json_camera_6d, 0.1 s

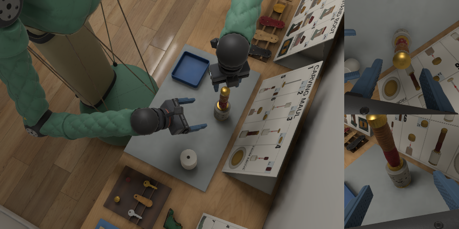R 86 -4 1112, 82 -12 56, 37 86 -35, 92. L 175 -94 1039, 7 36 93, 97 -23 1, 57. Camera 1213, -8 -36 -93
{"right": {"position": [0.086, -0.004, 1.112], "rotation": [0.441, -0.493, -0.750, 0.367, 0.861, -0.351], "gripper": 0.092}, "left": {"position": [0.175, -0.094, 1.039], "rotation": [-0.219, -0.905, 0.366, 0.973, -0.231, 0.010], "gripper": 0.057}}

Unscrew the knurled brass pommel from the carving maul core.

{"right": {"position": [0.113, -0.008, 1.158], "rotation": [0.451, -0.519, -0.726, 0.399, 0.845, -0.357], "gripper": 0.089}, "left": {"position": [0.175, -0.094, 1.040], "rotation": [-0.217, -0.904, 0.369, 0.973, -0.231, 0.007], "gripper": 0.057}}
